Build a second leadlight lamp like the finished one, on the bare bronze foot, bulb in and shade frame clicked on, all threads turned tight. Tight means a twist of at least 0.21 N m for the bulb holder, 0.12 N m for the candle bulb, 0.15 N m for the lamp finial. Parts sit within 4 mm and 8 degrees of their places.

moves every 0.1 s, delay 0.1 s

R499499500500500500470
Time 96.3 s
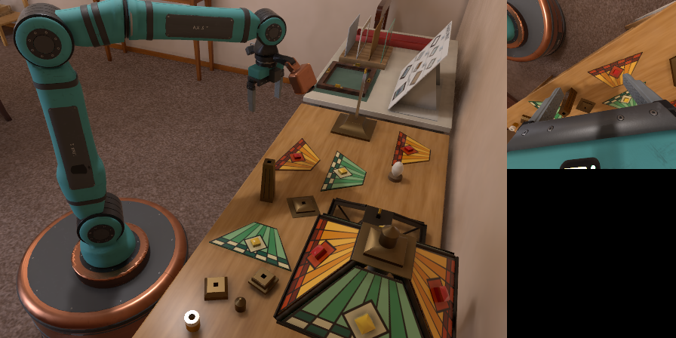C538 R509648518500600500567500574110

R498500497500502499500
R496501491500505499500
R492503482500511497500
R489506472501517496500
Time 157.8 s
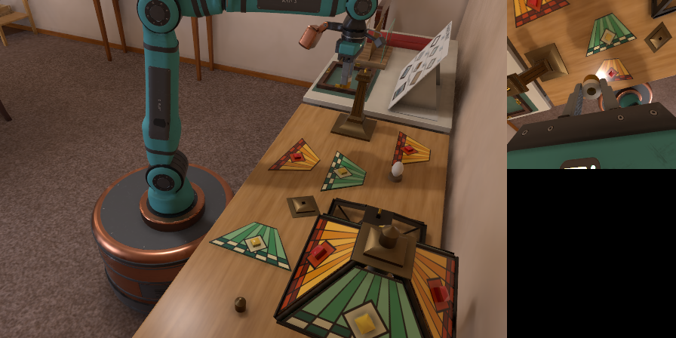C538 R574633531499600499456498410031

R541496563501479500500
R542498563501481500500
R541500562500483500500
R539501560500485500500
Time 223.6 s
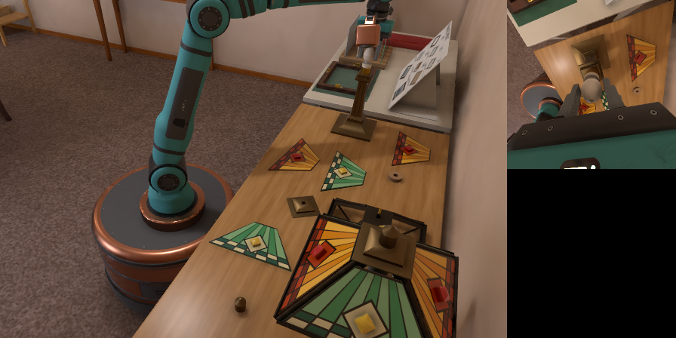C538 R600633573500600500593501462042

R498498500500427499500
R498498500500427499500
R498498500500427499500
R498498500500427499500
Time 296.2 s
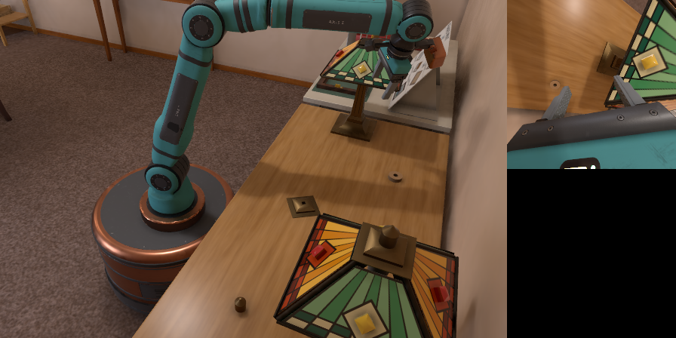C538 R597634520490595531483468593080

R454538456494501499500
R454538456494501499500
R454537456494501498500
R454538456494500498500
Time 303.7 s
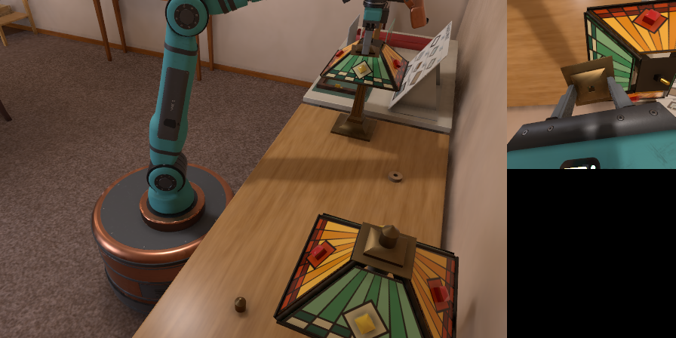C538 R588613546500600499527501596057

R527466555500509500500
R525480556501510500500
R520494553501510500500
R513509539501508500500
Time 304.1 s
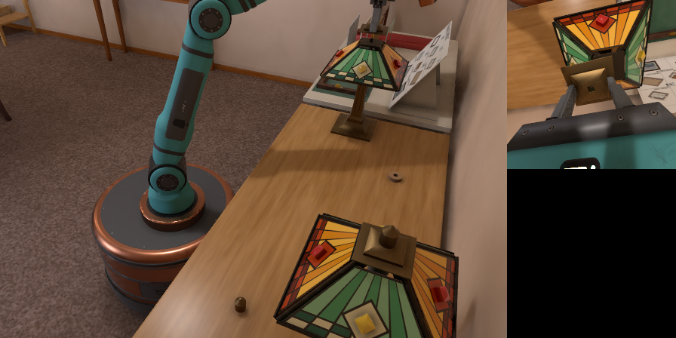C538 R597603564500600499536501593057

R507516523
R502514510
hold
hold
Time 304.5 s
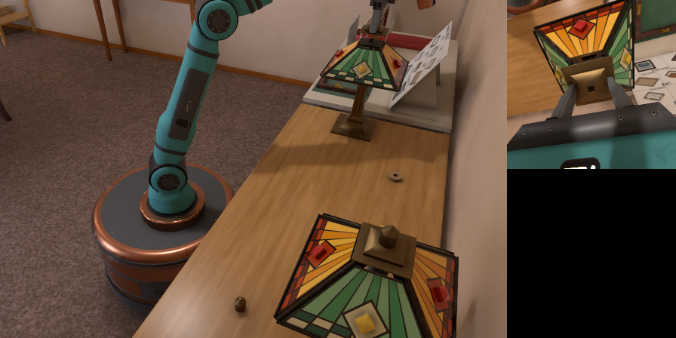C538 R600608572500600500541500591057

R498499500
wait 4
R498498499
hold
hold
R497502500499499499500
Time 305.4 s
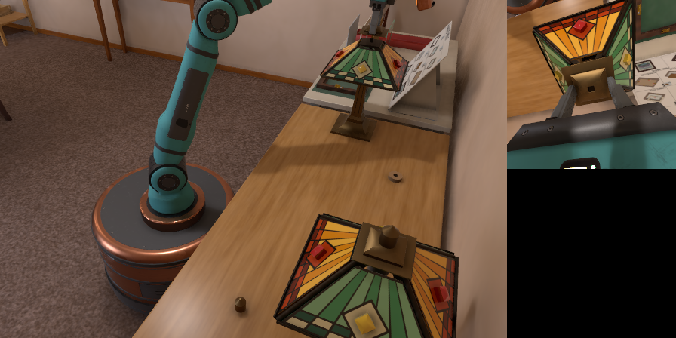C538 R600608572500600500541500591057

R496506500
R496510500
R497512500
R498514500
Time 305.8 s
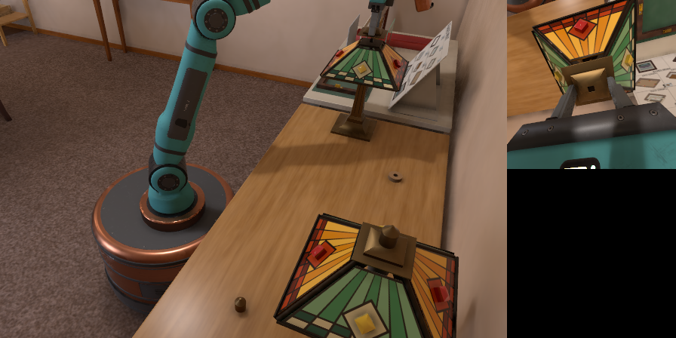C538 R599610572501600499541501591057

R499514500
R499512500
R498510499
R498506499
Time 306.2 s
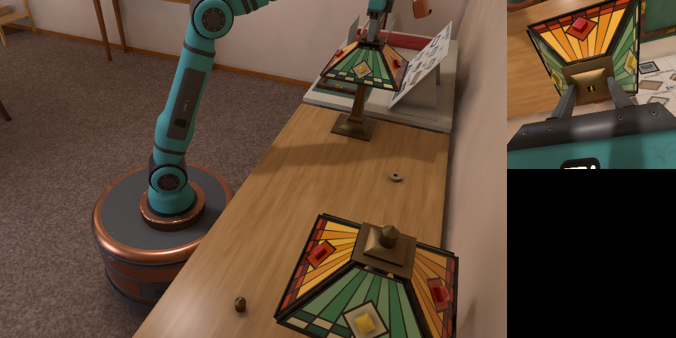C538 R599615572501600499541501591057

hold
hold
R498498500
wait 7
R498498500500500500516
hold
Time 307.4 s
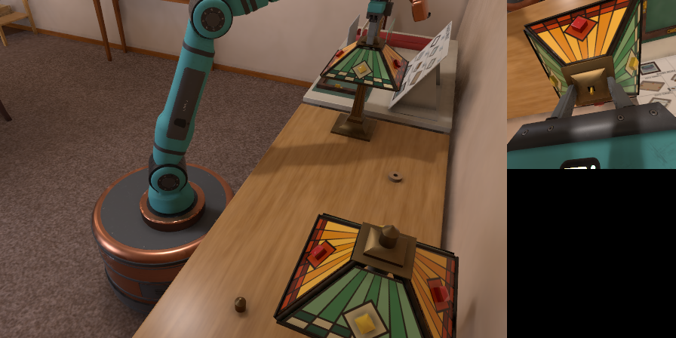C538 R599617572501600499541501591057

hold
R499499500
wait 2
R499497500
R498488499
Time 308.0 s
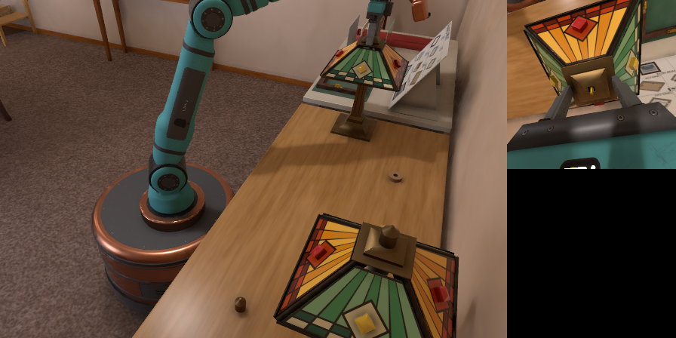C538 R599617572500600499541501591073

R496479496500499500477
R489473481500495500500
R480474464500490500500
R471480448500486500500
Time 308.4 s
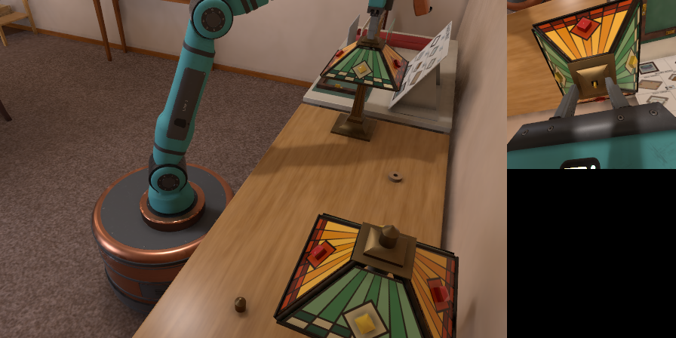C538 R598612570500600499538501592050

R466487440500484500500
R465493436500482500500
R465496435499480500500
R465499435499478500500
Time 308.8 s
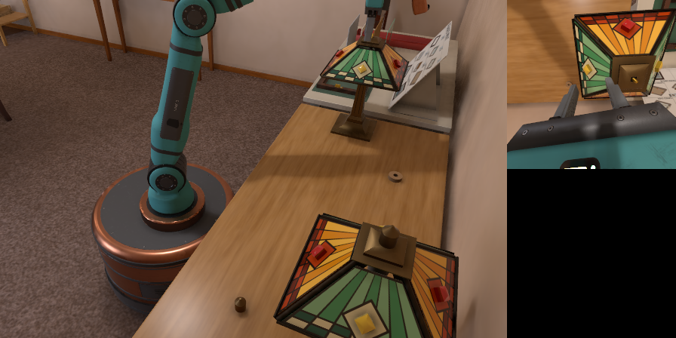C538 R588608550500600500521500598050

R464502436499477500500
R463507436500478500500
R462510436500479500500
R462514437500480500500
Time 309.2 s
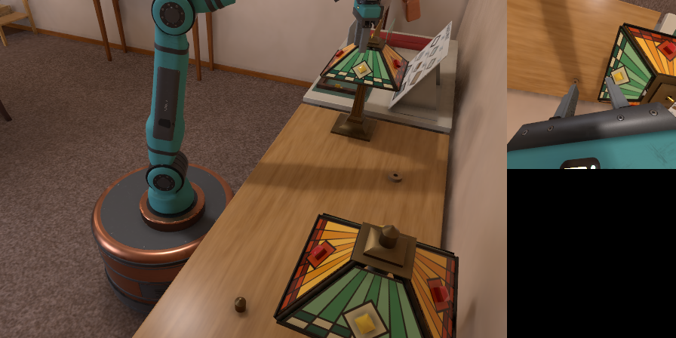C538 R577609529501600500495500600050

R463516437499481500500
R463519438499482500500
R463521439499483500500
R463523440499483501500
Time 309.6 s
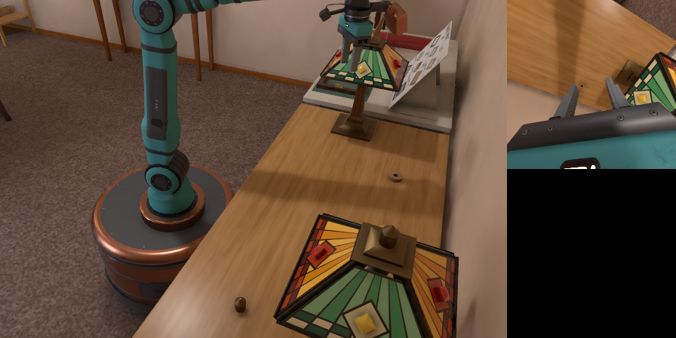C538 R566615508501600500474500597050

R463524440499484501500
R464525440499485501500
R464526440500486500500
R463527441500486500500
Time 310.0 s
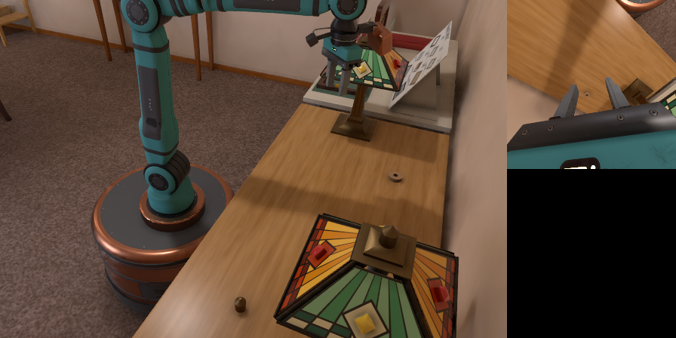C538 R555623488500600500457500590050

R463529442499486500500
R464529442499486500500
R464529442499486500500
R464529442499486500500
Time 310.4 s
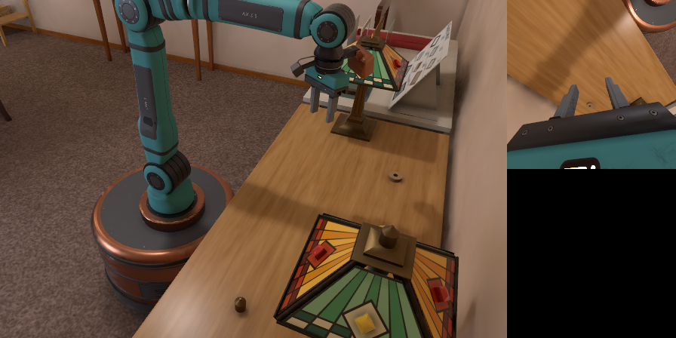C538 R544633469501600500443500582050

R465530442499486500500
R465530442499485501500
R465530442499485501500
R465531442500484501500
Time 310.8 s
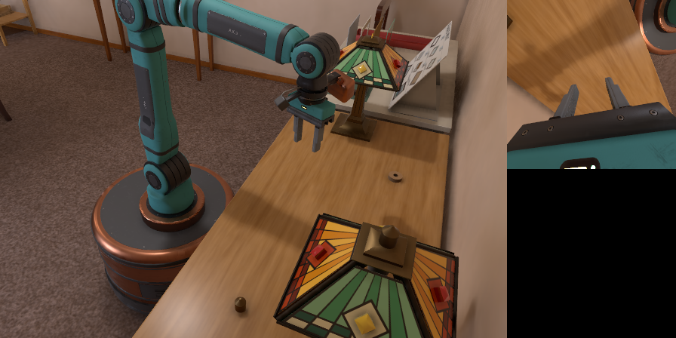C538 R533643450501600500430501571050

R465530442500484500500
R466531442500483500500
R466531442499482500500
R466531442499481501500
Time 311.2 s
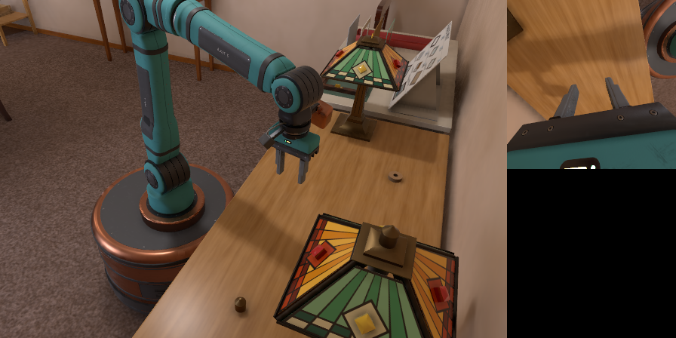C538 R523652433501600501419500559050

R466531442499480501500
R467532441499479501500
R468532441499479501500
R468533442499479501500
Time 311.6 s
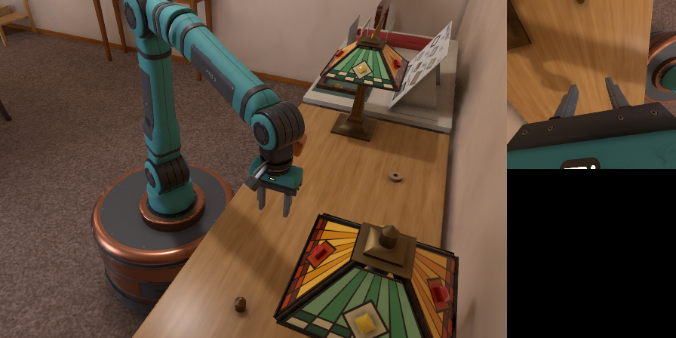C538 R511664412501600500407501537050

R469532442499479500500
R469533442499480500500
R470533442499481500500
R471535444499482501500
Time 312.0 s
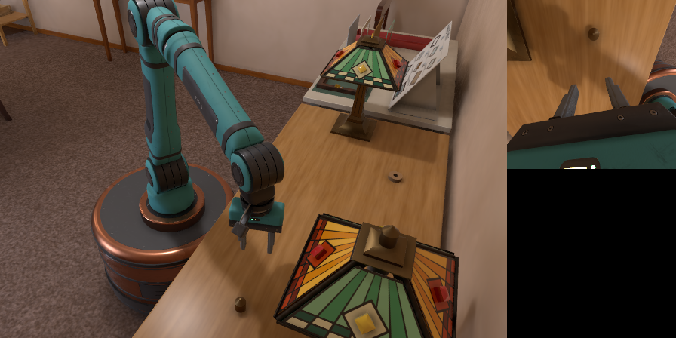C538 R501675393501600500401501514050

R473536449499484501500
R480537463500489501500
R489534478
R497523492
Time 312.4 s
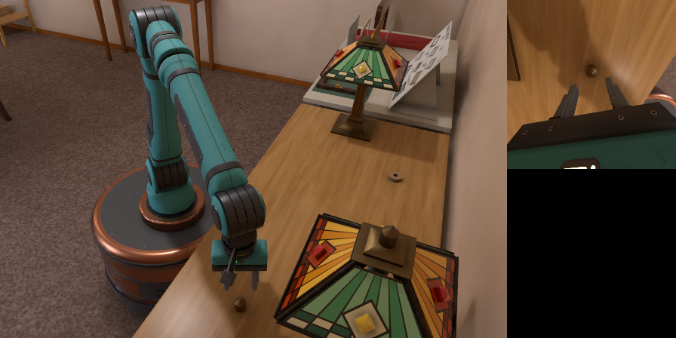C538 R493687377501600500400501497050

R500512498
R500503501499500500500
hold
hold
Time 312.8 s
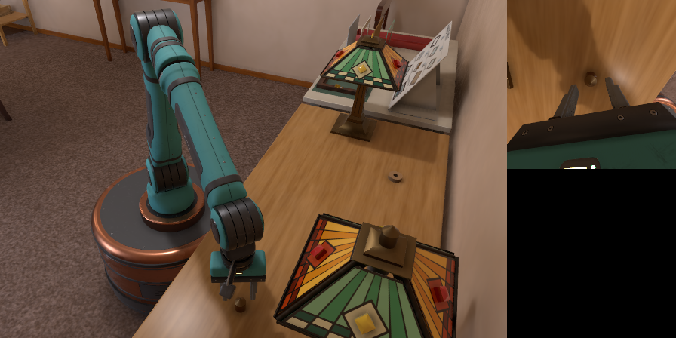C538 R493692376500600500400500496050

hold
hold
hold
R502498502
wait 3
